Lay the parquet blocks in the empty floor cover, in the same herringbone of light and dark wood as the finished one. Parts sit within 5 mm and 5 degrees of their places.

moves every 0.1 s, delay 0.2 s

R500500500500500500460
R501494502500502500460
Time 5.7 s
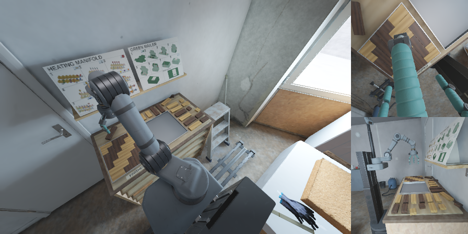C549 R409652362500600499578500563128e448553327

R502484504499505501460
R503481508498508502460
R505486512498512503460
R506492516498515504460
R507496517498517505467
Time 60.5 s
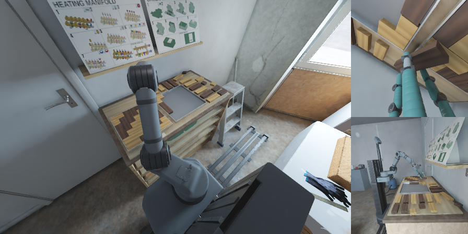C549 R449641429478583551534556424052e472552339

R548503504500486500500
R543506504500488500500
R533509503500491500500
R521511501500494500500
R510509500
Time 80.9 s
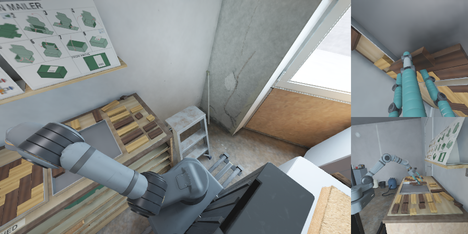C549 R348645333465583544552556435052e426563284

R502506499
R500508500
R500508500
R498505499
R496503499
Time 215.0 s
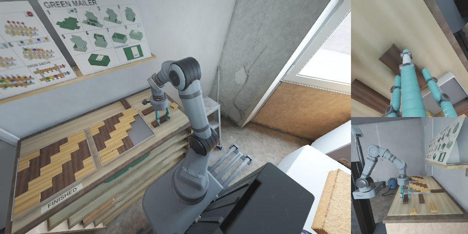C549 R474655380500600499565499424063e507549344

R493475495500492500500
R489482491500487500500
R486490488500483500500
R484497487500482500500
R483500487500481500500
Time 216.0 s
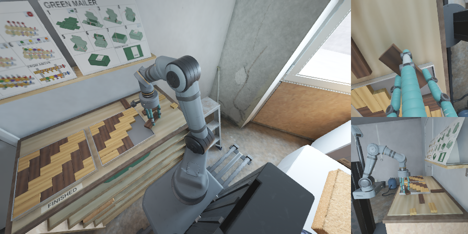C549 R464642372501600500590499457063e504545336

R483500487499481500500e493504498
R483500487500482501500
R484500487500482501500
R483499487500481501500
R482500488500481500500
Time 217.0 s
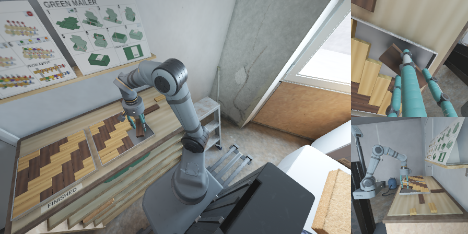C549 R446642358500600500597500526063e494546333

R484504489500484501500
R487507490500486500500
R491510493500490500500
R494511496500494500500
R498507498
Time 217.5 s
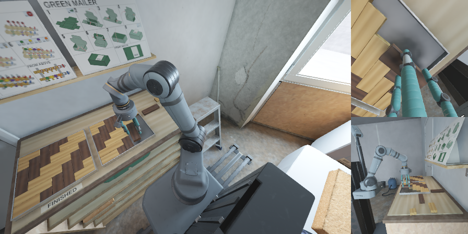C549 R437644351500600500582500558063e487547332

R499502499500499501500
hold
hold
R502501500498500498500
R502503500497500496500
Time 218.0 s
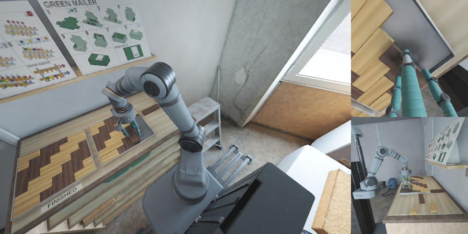C549 R435647350500600500578500562063e486548332

R501506501497500497500
R500507501498500498500
R500504501
R499502501
R499502501501500501500
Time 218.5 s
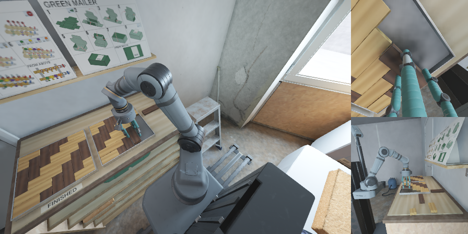C549 R436649350504600496578499562063e483550334

R499503501
R500503500501500501500
R499503499502500502500
R498504497
R498505497501500501511
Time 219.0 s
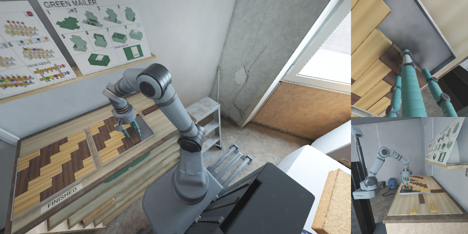C549 R435651351503600497578499562063e482550334

hold
hold
R500501499
hold
hold
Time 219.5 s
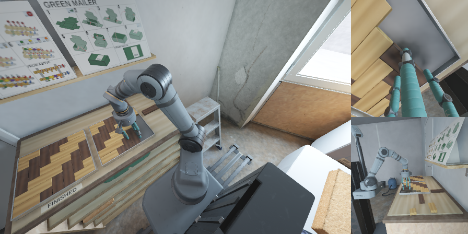C549 R435652350501600499578500562070e483550333

hold
R500501500501500500500
hold
R500498501500500500489
R500493501
R502488507
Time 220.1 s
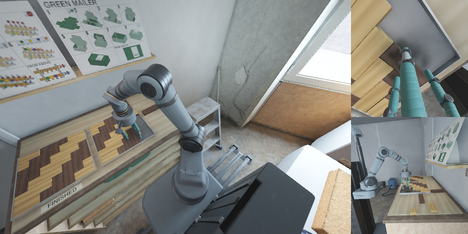C549 R435652349501600500578500562074e483550333

R504485515499500501500
R506486527498500503500
R509491537498500503500
R511495545497500504500
R512498549497500504500
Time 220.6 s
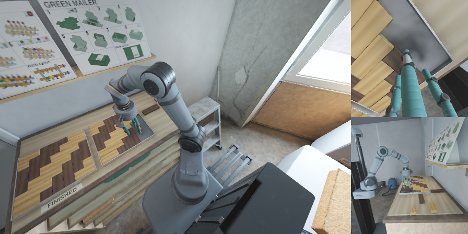C549 R436646356499600498578502562063e486549335

R513499552497500505500
R513499552497500505500
R513499552497500505500
R513500552498500505500
R512502549498500504500
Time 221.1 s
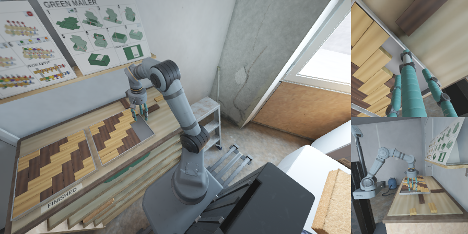C549 R441645379492599492578512562063e489554349

R510505543498500504500
R507509532499500503500
R504511520500500502500
R502509510
R501504504
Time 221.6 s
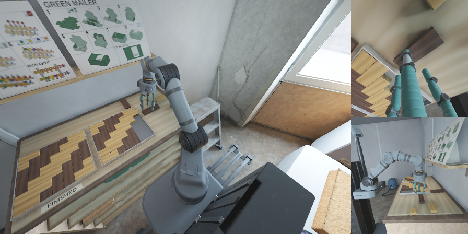C549 R447646404484598486576522561063e490564366

hold
R500500500500500500500
hold
hold
R499503499
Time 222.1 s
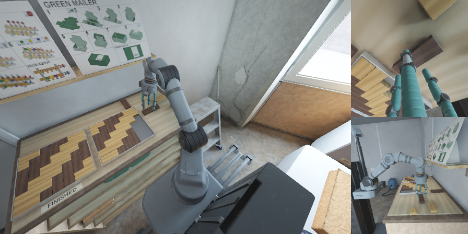C549 R448649408482597486576522561063e490566369

R498507498
R499511499
R500511500
R500507500
hold
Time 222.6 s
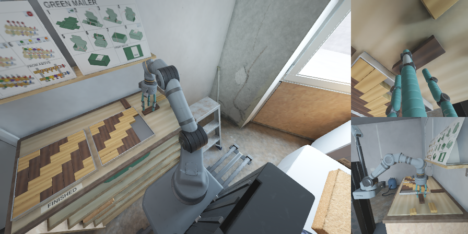C549 R447651408483597486576523561063e490567369

R500501500
hold
R500500500499500499487
hold
hold
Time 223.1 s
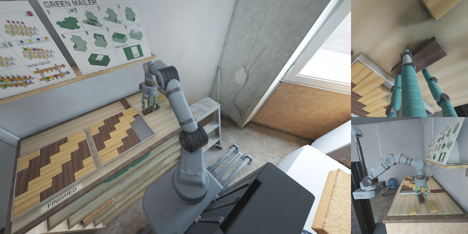C549 R447654408483597486576523561063e490567369

hold
hold
hold
R500497500500500500489
R500492500
R500483500
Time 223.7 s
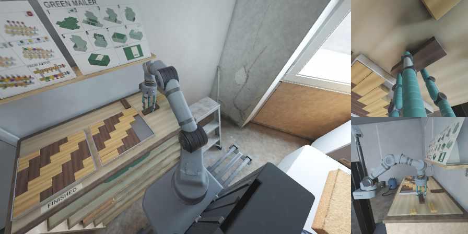C549 R447654408483597485576522561053e489568370

R500475499501501500500
R498474495500505500500e505490491
R495479489500511500500e506488487
R494487486500516500500
R492494483500518501500
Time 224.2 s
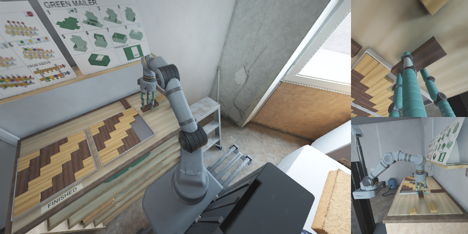C549 R447645407483598486578522559052e490565367

R492498482500519501500
R493499483500519500500
R493499483499519500500
R492500483499519501500
R493500483500519500500
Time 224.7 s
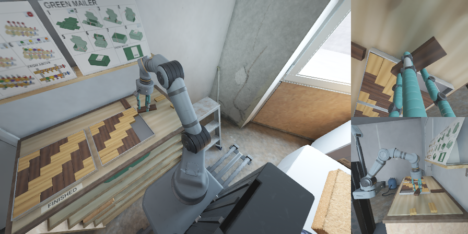C549 R443641397479598494594522527052e493557357

R493499482500519500500
R493499482500519500500
R493500483500519500500
R493500483499519500500
R493500483499520500500
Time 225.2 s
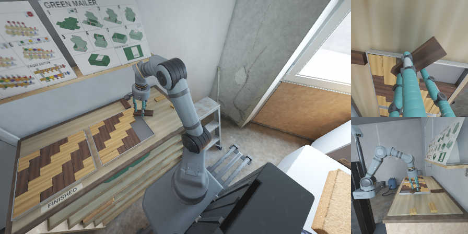C549 R439641388478597502597522493052e495551348

R494500483500520500500
R494499482500519500500
R494499482500519501500
R494500482500519500500
R494500482499519500500
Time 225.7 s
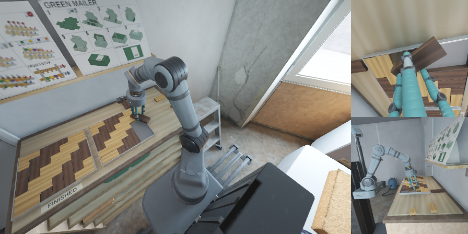C549 R436641379480597510588523459052e495547340

R494500482499520500500
R495502483500519500500e497500491
R496505485500516500500
R497508489499512500500
R497512492499508500500
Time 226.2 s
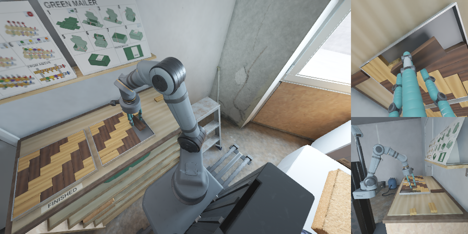C549 R434642370484597516571523433052e493545333

R498510495500505500500
R500505497
hold
hold
hold
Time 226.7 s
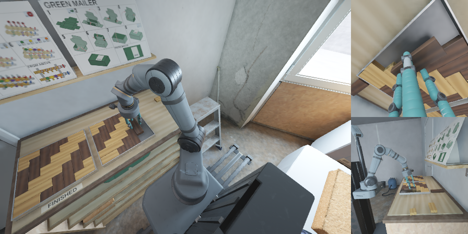C549 R433646366486597518561523424052e490546332

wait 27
R501503501
R503506502499500499500
R502508502
R500509501
R498508500
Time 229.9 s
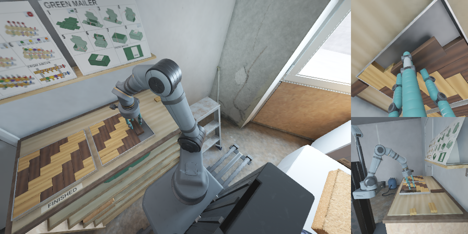C549 R433647367486598517561522424052e490546333

R497505499
R497503500
R498503500500500500510
R499502500500500500509
hold
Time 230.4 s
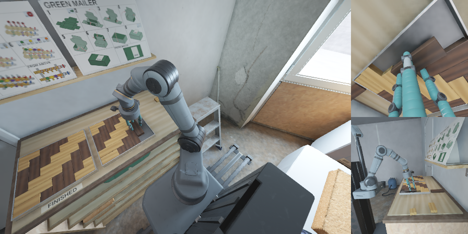C549 R432651367487598517561521424052e488547334

R500501500
hold
hold
R500495500
R499490502
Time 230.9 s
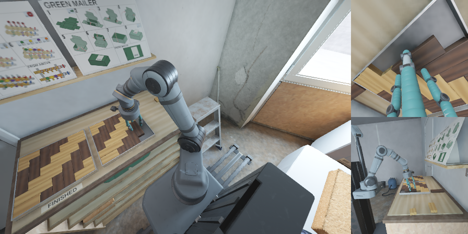C549 R432651367487598517561521424061e487548334

R494486510501500501503
R489485519502500502500
R484489528503500502500
R479493536504500502500
R475497541504500503500
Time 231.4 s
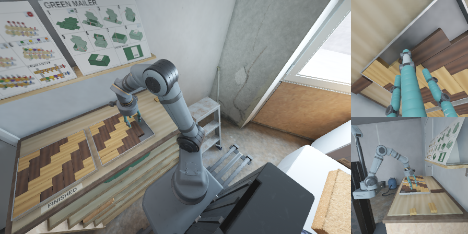C549 R429645372485597518561524424064e487547335

R473498545505500504500
R473499546505501504500
R473499547505501504500
R473499547505500504500
R473499547506500504500
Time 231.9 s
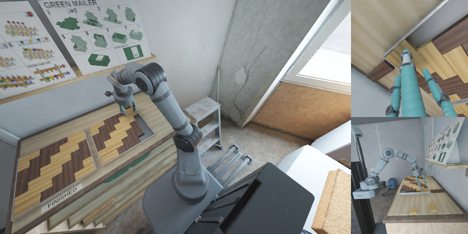C549 R416644392481595524559531425064e477554344

R472499546506500504500
R472500545506500504500
R475503541505500504500
R480506535504500504500
R486509524504500503500
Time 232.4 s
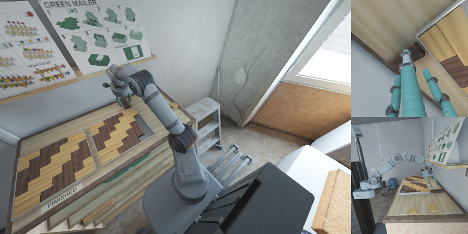C549 R400644419475591532557541428064e464566356

R491510515
R495506506
hold
hold
hold
